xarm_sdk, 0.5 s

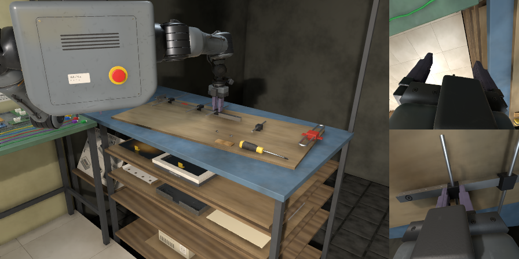R 506 -625 53, 2 1 -100, 87 49 2, 25. L 568 13 91, 0 0 -100, 0 -100 0, 94. Base. Camera -904 48 568, 86 -33 -38, -36 -93 0
right.set_servo_cartesian([506.0, -625.1, 52.8, 178.9, 0.0, 119.2])
right.set_gripper_position(225)
left.set_servo_cartesian([568.4, 12.6, 91.5, -180.0, 0.0, 0.0])
left.set_gripper_position(850)
base.move(0.0, 0.0, 0.0)

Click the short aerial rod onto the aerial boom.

right.set_servo_cartesian([505.4, -625.5, 49.0, 179.3, 0.2, 119.1])
right.set_gripper_position(7)
left.set_servo_cartesian([568.5, 12.6, 91.5, -180.0, 0.0, 0.0])
